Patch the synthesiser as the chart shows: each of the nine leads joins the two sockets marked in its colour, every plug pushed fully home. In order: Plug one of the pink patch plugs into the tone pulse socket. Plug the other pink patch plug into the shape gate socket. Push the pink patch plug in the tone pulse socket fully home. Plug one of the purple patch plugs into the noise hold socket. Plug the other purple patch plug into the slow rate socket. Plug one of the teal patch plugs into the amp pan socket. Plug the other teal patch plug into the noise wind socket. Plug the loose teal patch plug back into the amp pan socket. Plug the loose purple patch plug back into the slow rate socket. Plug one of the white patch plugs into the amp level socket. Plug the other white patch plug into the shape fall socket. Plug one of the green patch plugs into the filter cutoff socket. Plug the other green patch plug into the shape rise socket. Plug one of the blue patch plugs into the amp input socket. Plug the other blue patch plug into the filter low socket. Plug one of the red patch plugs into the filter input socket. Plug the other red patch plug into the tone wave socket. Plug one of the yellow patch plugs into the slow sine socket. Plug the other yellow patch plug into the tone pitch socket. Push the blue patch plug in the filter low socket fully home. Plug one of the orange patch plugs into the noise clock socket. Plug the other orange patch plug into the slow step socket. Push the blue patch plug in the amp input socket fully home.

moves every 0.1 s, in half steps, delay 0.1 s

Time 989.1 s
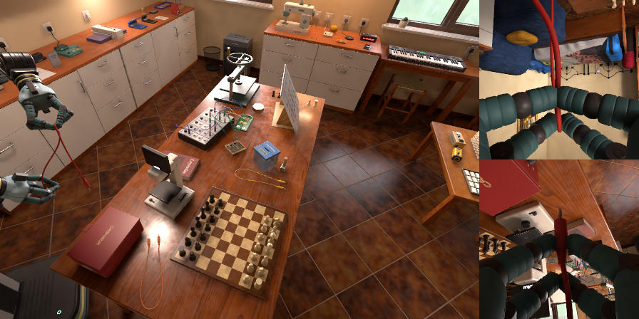C546 R356675371542576550433488573005t519492631i519512631m481505630r481495630e354621270 L382616382559550436574500567000t519504610i519493610m481494629r481507629e285615448

B503510500
B507522500
B512535500
B515546500
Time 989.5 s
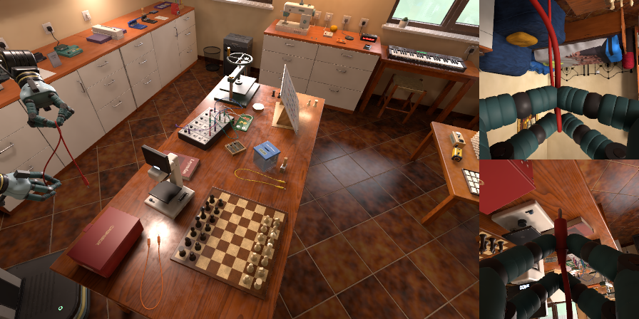C546 R355675375541575551433487573005t519492631i519512631m481505630r481495630e353621275 L382615386558550436574499567000t519504610i519493610m481494629r481507629e285615453

B518554500
B519559499
B520560499
B519558499
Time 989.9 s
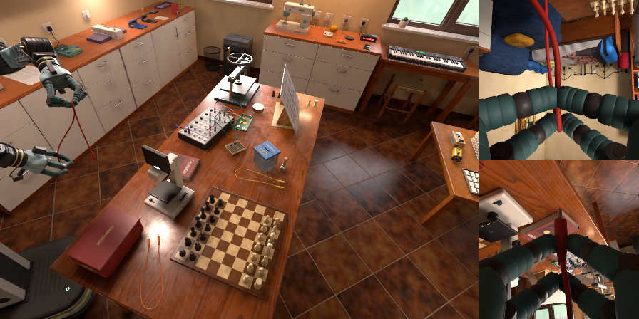C546 R353675402542576550433488574005t519492631i519512631m481505630r481495630e351621298 L379616413558550436574500567000t519504610i519493610m481494629r481507629e283615476

B517553500
B514544500
B511533500
B507520500
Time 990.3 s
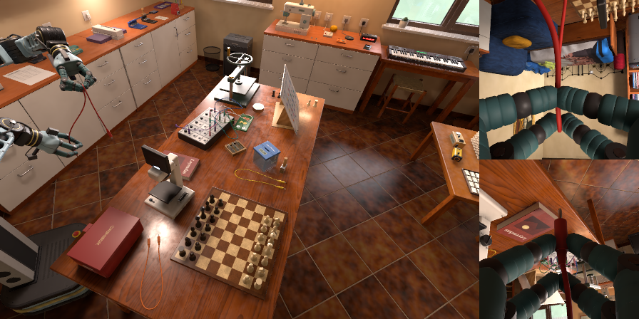C546 R351675424542576550433488574005t519492631i519512631m481505630r481495630e348621321 L377616436558549436574500567000t519504610i519493610m481494629r481507629e281615499

hold
hold
hold
hold
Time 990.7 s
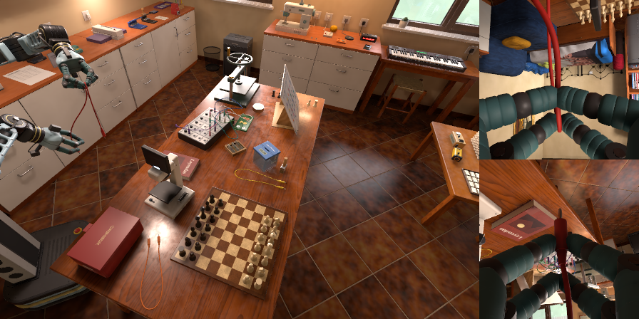C546 R351675426542576550434488574005t519492631i519512631m481505630r481495630e348621326 L377616437558550436574500567000t519504610i519493610m481494629r481507629e281615505

hold
hold
hold
hold
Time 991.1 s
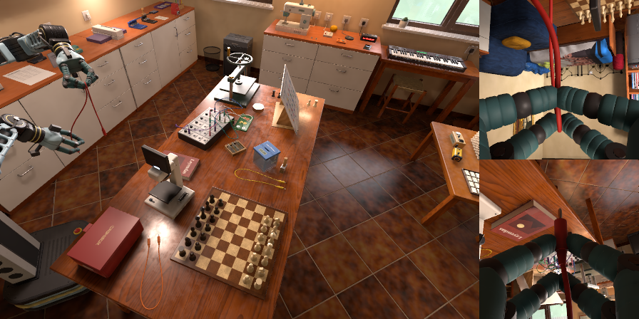C546 R351675427542576550433488574005t519492631i519512631m481505630r481495630e348621327 L377616438558550436574500567000t519504610i519493610m481494629r481507629e281615505

hold
hold
Rt500514494i500473484
hold
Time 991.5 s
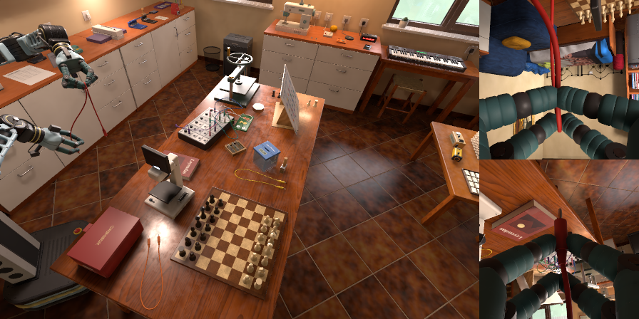C546 R351675427542576550433488574005t519492631i519512631m481505630r481495630e348621326 L377616437558550436574500567000t519504610i519493610m481494629r481507629e281615505

hold
hold
hold
B501502499
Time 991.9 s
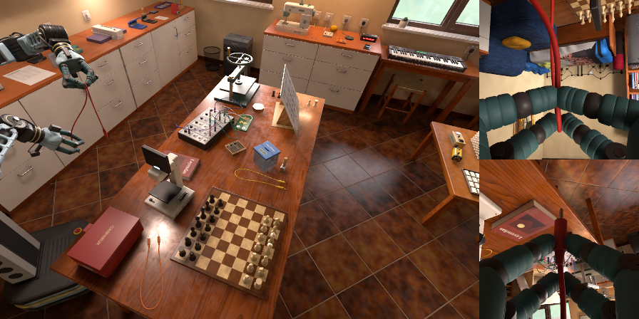C546 R351675427542576550433488574005t519491631i519511630m481505630r481495630e348621326 L377616438558550436574500567000t519504610i519493610m481494629r481507629e281615505

B503505497
B506510494
B509514491
Rt500515493i500474486 B513519488
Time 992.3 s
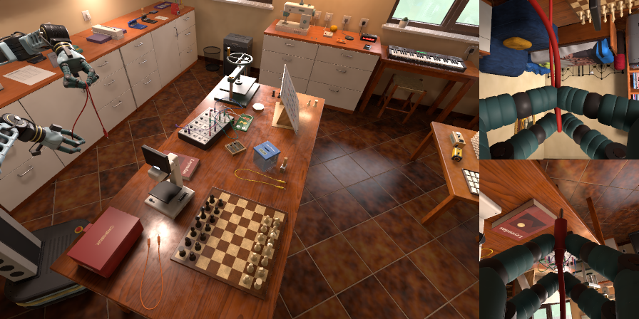C546 R351675428542576550434487574005t519491632i519511630m481505630r481495630e348621328 L378615438558550435575500566000t519504610i519493610m481494629r481507629e282615507

B516524485
B518528482
B520531480
B523535478
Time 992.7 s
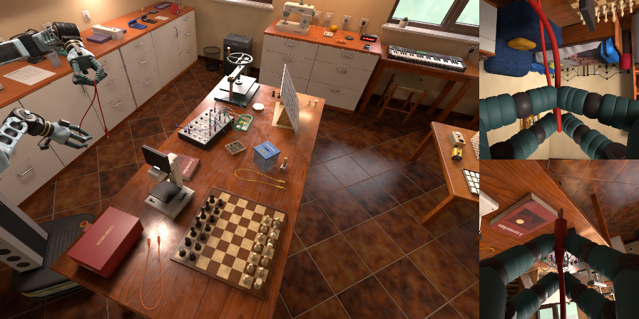C546 R356675436544576548438488577005t519491631i519511631m481505630r481495630e347621335 L383616445554550432578500563000t519504610i519493610m481494629r481507629e289615516

B526539475
B528543472
B530546471
B532549469
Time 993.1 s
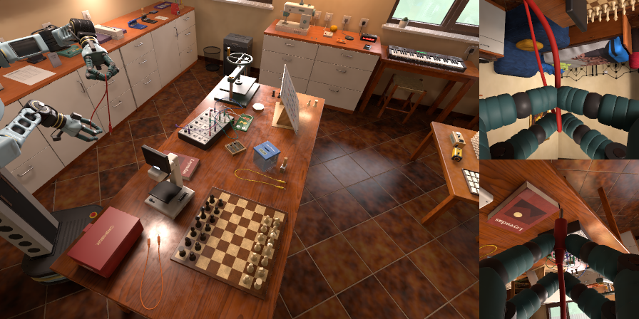C546 R362675447548576544444487582005t519491631i519511631m481505630r481495630e346621346 L390616454549550429582500557000t519504610i519493610m481494629r481507629e302615532

B535551467
B537554465
B538556464
B539558463
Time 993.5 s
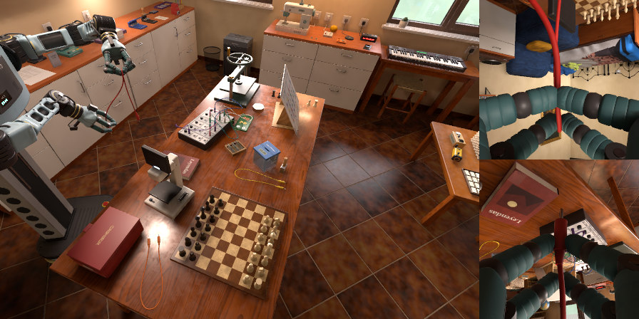C546 R373675461552576539452488587005t519491631i519511631m481505630r481495630e347621362 L401616465542550424588500548000t519504610i519493610m481494629r481507629e320615551

B540559462
B541561461
B542562460
B543563459
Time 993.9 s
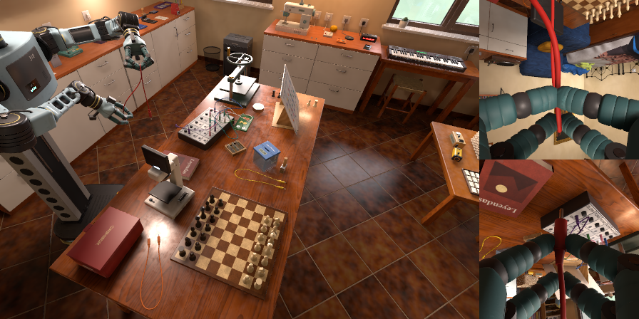C546 R386675476556576533463488592005t519491631i519511631m481505630r481495630e349621380 L415616477533550420593500538000t519504610i519493610m481494629r481507629e344615571

B543563459
Rt500516492i500475487 B543563459
B543563460
B542562460
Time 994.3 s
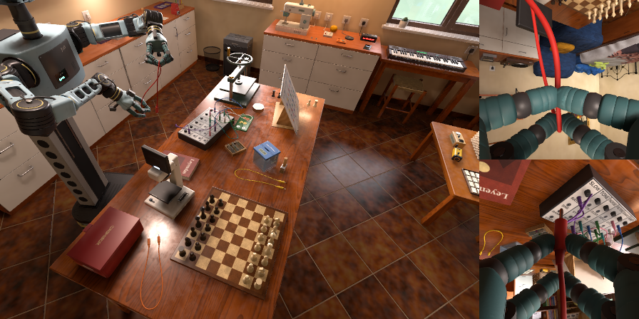C546 R402675490560576526474488596005t519491631i519512631m481505630r481495630e354621399 L431616487523550416596500526000t519504610i519493610m481494629r481507629e372615589

B541561461
B541560461
B540559462
B538557463
